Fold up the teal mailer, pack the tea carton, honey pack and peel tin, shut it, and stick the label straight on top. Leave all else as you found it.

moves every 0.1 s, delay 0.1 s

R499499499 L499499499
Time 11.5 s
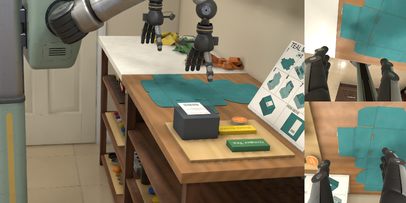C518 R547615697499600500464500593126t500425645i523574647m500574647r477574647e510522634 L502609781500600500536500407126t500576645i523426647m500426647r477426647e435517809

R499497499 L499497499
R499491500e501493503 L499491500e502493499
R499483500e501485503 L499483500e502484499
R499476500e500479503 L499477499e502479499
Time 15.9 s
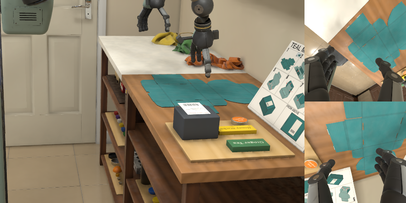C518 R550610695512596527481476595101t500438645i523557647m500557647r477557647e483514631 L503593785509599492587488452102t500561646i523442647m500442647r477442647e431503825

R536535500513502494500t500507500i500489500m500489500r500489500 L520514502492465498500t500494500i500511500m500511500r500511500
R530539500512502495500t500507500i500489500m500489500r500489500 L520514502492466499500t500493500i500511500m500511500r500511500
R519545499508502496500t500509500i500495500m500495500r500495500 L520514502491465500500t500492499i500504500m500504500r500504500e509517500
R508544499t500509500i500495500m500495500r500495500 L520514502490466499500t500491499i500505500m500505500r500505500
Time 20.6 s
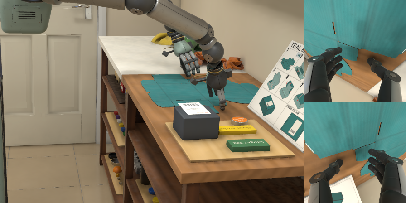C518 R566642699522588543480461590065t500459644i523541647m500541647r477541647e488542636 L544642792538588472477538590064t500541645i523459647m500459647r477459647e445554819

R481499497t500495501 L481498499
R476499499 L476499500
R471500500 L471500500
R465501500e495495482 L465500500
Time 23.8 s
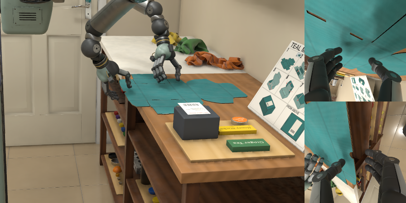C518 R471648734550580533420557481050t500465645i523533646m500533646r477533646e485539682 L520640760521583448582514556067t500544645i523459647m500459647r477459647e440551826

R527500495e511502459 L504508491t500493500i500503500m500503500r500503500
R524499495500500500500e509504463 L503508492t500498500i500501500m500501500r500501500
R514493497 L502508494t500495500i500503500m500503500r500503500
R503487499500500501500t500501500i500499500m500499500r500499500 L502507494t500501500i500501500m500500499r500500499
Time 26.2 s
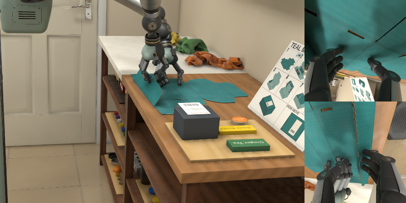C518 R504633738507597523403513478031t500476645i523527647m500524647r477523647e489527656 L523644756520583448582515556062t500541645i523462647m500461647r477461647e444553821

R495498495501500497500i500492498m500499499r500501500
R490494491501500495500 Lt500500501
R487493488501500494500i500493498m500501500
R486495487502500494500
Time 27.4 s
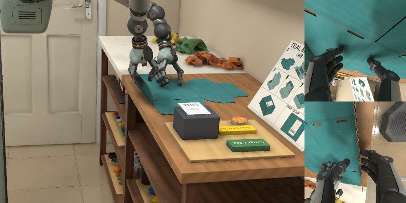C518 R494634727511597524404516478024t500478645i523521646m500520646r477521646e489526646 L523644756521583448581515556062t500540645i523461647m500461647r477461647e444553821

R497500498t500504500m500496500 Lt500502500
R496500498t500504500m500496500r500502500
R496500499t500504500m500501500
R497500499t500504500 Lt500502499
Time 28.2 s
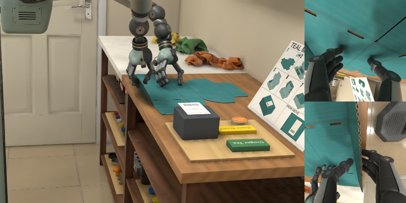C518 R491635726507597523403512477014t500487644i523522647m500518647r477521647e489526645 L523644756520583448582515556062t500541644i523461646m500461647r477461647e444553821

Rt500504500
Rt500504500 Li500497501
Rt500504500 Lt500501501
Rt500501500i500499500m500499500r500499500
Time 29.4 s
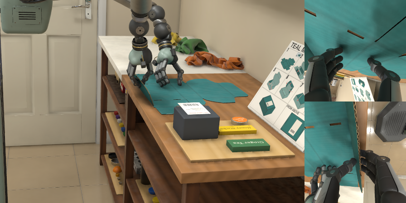C518 R491635726507597523403512477006t500494645i523514646m500518646r477518647e489526645 L523644756521583448581515556062t500540645i523461646m500461647r477461647e444553821

Ri500495500 L497500499t500497500i500503501m500504500r500504500
Rt500507497i500497499m500496499r500495499 L497488499t500493500i500507500m500507500r500507500
Rt500516491i500492496m500491497r500490497 L497476505t500489500i500510500m500510500r500510500
Rt500524485i500488494m500487495r500486495 L494470515t500488500i500512500m500511500r500511500
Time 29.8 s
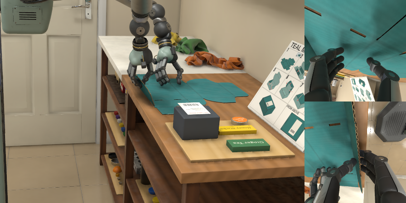C518 R492636726507597523403512477002t500496644i523512647m500516646r477516647e489526645 L523640756521583448582514556055t500537645i523465647m500465647r477465647e443552822

Rr500487495 L491471523495495502500t500498500i500501500m500501500r500501500e485486518
Ri500487495r500487495 L491472526486486507500t500489498i500506499m500506499r500506499
R497493499500499501500 L491475528481481511500t500498500i500502500m500502500r500502500
R495483498499496502500t500520488 L489479530478480513500t500495500i500505500m500505500r500505500
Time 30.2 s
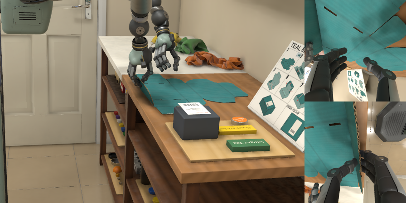C518 R491635726507597523403512477000t500499643i523511646m500514645r477515646e489526645 L520628766523578441571527564038t500528645i523472646m500472646r477472646e436547831

R493475497499494503500r500487495 L488482531478481514500t500498500i500501500m500501500r500501500
R492473498499493504500 L486486532478482515500t500487497i500506499m500506499r500506499
R493474498498493504500 L486490532477484515500t500499500i500501500m500501500r500501500
R494474498498493504500 L485494534477485516500t500498500i500502500m500502500r500502500
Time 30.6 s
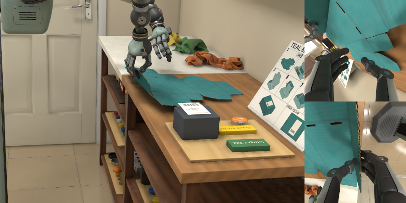C518 R489625725500598522405507468000t500499643i523512646m500514645r477515646e487520643 L516621780526562426541562566028t500522644i523477646m500476646r477476646e424552840

R495475499498493504500 L485497535477486518500t500504501
R496474500499493504500 L485498534477488518500t500503501
R496474500499493504500e496484503 L485498533477489519500
R497475500498493503500 L484497532477490520500
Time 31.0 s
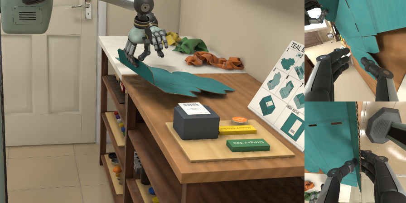C518 R487614725492598519409501459000t500499643i523512646m500514645r477515646e485514642 L510619796528542414507589546029t500524645i523477646m500477646r477477646e416558843

R497475501498493503500 L484500532477492520500
R497475502498493504500 L485504532477494520500
R498475503498493504500 L490511525479495519500
R499476503498493503500 L497523513484497514500
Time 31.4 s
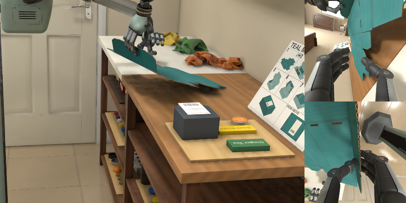C518 R485601727484598515415494448000t500499643i523512646m500514645r477515646e483505645 L504621812529518406469595509030t500524645i523478646m500477646r477477646e423563838

R498481502499494502500 L501532500490499509500
R498490500 L504534491
L504526489e513526474
L501511492
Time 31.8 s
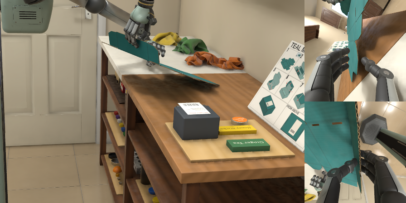C518 R485596728482597513418492444000t500499643i523512646m500514645r477515646e482503647 L506633812528512405461592500030t500524645i523478646m500477646r477477646e431572826

hold
hold
R499500499500500501500
L499499498
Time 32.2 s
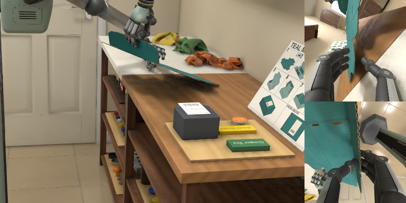C518 R485596728482597513418492444000t500499643i523512646m500514645r477515646e482503647 L506635811529513405461592501030t500524645i523478646m500477646r477477646e431575824

R500499498500500500500
Rt500519489i500486494m500489497
L501497491
L507496481500500501500
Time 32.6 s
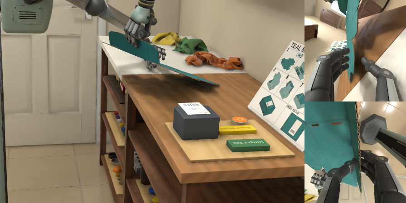C518 R485596728481597512418491444000t500498643i523512646m500514645r477515646e482503647 L506635811529513405461592501030t500524645i523478646m500477646r477477646e432575824

L512495475499500501500
L515496474499500501500
L516498474
L516498475
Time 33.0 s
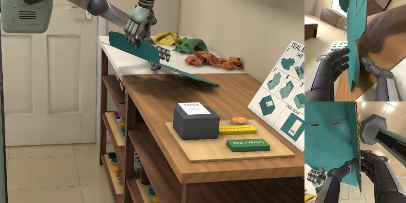C518 R485596728481597512418491444000t500498644i523511646m500513646r477515646e482503647 L512634801528512405460592500030t500524645i523478646m500477646r477477646e433574823

L516498475
L516498475
L511498480
L504499490
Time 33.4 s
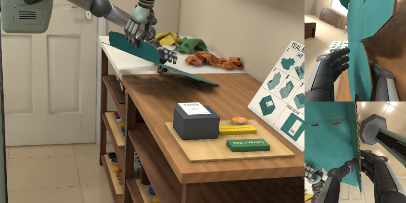C518 R485596728481597512418491444000t500498644i523511646m500513646r477515646e482503647 L519634790528512405460592500030t500524645i523478646m500477646r477477646e438575817

L499498497500499500500
L498498499
Rm500489495 Lt500497500i500503500m500503500r500503500
Lt500495500i500504500m500504500r500504500
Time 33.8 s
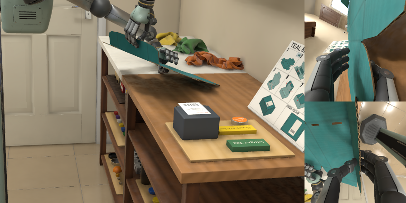C518 R485596728481597512418491444000t500498644i523511646m500513646r477515646e482503647 L520634789529512405460592499030t500524645i523478646m500477646r477477646e438575817

Li500504500m500504500r500504500
Lt500495500i500504500m500504500r500504500
Lt500495500i500504500m500504500r500504500
Lt500495500i500504500m500504500r500504500
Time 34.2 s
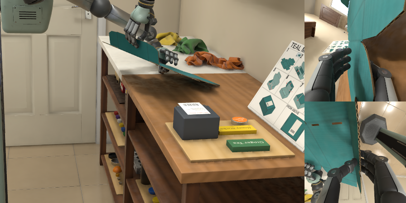C518 R485596727481597513418491444000t500498644i523511646m500513645r477514646e482503647 L520634789529512405460591499020t500519645i523482646m500482646r477482646e438575816

Lt500495500i500504500m500504500r500504500
Lt500495500i500504500m500504500r500504500
Lt500495500i500504500m500504500r500504500
Lt500501500i500505500m500504500r500504500
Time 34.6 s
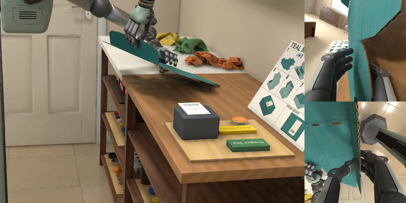C518 R485596727481597513418491444000t500498644i523512646m500513645r477514646e482503647 L520634789529512405460591499010t500514645i523487646m500486646r477486646e438575816

Lt500502500i500505500m500504500r500504500
Li500505500m500504500r500504500
Li500505500m500504500r500504500
Li500504500m500505500r500505500
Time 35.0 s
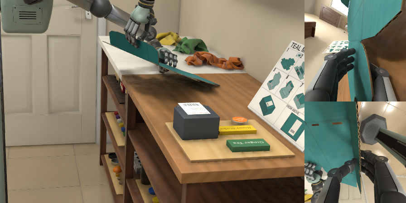C518 R485596727481597513418491444000t500498644i523511646m500513645r477514646e482503647 L520634789529512405460592499007t500516645i523492647m500491646r477491646e438575816

Li500503500m500505500r500505500
Lt500493498i500502499m500502499r500502499
Lt500484493i500507497m500505497r500506497
Lt500476488i500511495m500509495r500510495
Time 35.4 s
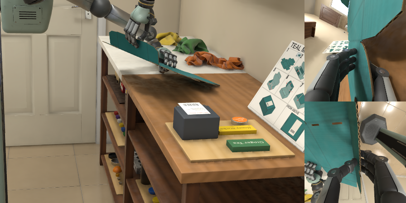C518 R485596727481597513418491444000t500498644i523512646m500513645r477514646e482503647 L520634789529512405460592499000t500513644i523496646m500495646r477494646e438575816

Lt500476487i500512494m500511494r500513493
Lm500512495
Rt500518489m500489495 Li500512494
Lm500511495
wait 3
L497498497
L497498496
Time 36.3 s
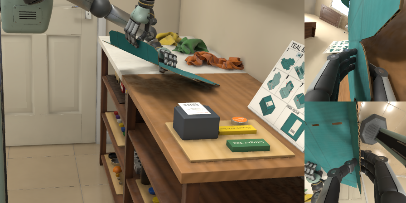C518 R485596727481597513418491444000t500498644i523512646m500513645r477514646e482503647 L520634789529512405460592499000t500511644i523497646m500496645r477495646e438576816

hold
hold
R496515496 L499494498508500489500
R492530494499500501500 L498490498517500478500e481491526
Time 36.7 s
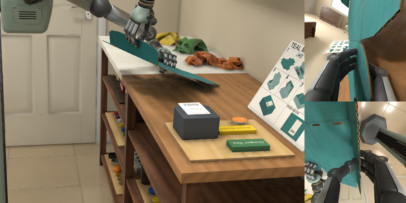C518 R485596727481597513418491444000t500498644i523512646m500513645r477514646e482503647 L520634789529512405460592499000t500511644i523497645m500496645r477495646e438575817

R490539493e508521505 L494489497522500473500
R491544494499500501500e508522508 L490490495524500470500
R491547494500500500500 L487489493525500467500
R492547494501500499500 L485490490526500466500
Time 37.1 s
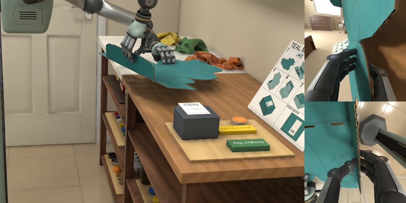C518 R482613725479597511418489444000t500498644i523512646m500513645r477514646e485511648 L519631788536525410498597526000t500512644i523496646m500496645r477496645e423575832

R495544495501500498500 L482490486526500466500i500514493r500510495
R497541496 L479490483526500466500
R499526498500500501500 L476486481524500467500
R501508501499500503500 L473481478522500469500i500516492r500508496
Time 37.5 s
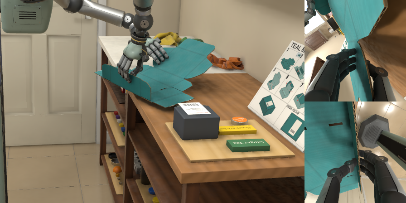C518 R479633723481597511418490444000t500498644i523511646m500513645r477514646e489523650 L511627784552533421544569558000t500512644i523495646m500496645r477497645e400576843

R502499501500500501500 L470480476520500471500
R500497501503500497500 L468485473518500474500
R500497500505500493500 L468491472517500477500
R500497500507500491500 L468496472515500479500
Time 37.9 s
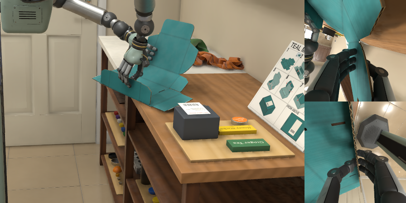C518 R480636724480597511418489444000t500498644i523512646m500513645r477514646e489525651 L500618777566529431565524572000t500512644i523496646m500496645r477497645e383571849

R501498500509500490500 L471501475512501483500
R501499501510500488500e499499484 L474506478509501487500i500513494r500510496
R501499501510500487500 L477509481507500490500
R501500501511500486500 L479511482506500492500
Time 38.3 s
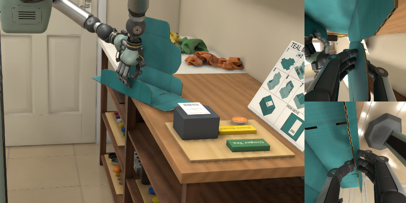C518 R480635724495598521418508444000t500497644i523512646m500513645r477513645e488525645 L487618768573523435568492573000t500512644i523498645m500496645r477495645e374570850

R500500501511500487500 L481513483505500492500
R499501500510500488500t500521488m500491496r500491497 L483514483505500492500i500509495r500513494
R500502501508500491500 L484517485506500492500
R502502502505500494500 L485520487507500492500r500516493
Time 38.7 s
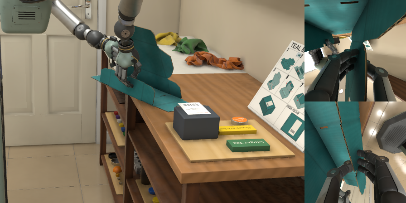C518 R480635724515593535422533447000t500495645i523512646m500512644r477512645e488528637 L478622762576517437565473571000t500512644i523500645m500496645r477492646e370574848

L490517491504500495500
L496512496501500499500i500506497r500517492
R500502502501500499500
Rt500522486i500487495m500492497r500492497
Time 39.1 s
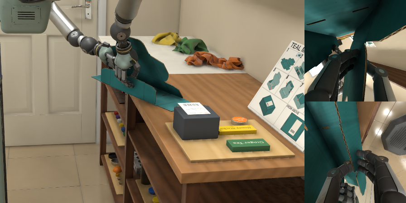C518 R481635724518591537423537448000t500496645i523511645m500511644r477512645e487528636 L475625759577514438562463569000t500512644i523501644m500496645r477491647e369577847

hold
hold
hold
R500502501500500500500 L501505500498499503500i500505497r500519491
R499502501498500503500 L508498505494499508500
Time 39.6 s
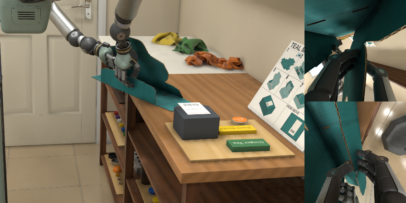C518 R481635724518591538423537448000t500496645i523511645m500512644r477513645e487528636 L475625759577514438562463569000t500512644i523501644m500496645r477491647e369577847

R499501501495500507500 L515490510490500514500
R499501501493500510500 L520487514487500517500
R498501501492500511500 L522487514486500518500
R497500499492500511500e501494516 L523489514486500518500
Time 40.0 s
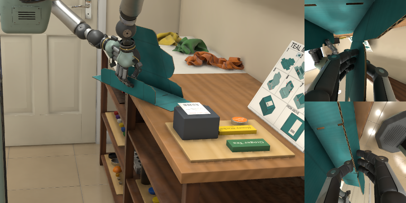C518 R481635724507595530420524446000t500497644i523511645m500512644r477513645e488527639 L482621764574521436567484573000t500512644i523500644m500496645r477493646e371572849

R495500498492499510500 L523491514486500518500
R495499498494500509500 L523494514486500518500t500478488m500511494r500516492
R495499498495500507500 L522498515486500518500
R496499497 L523502515486500519500
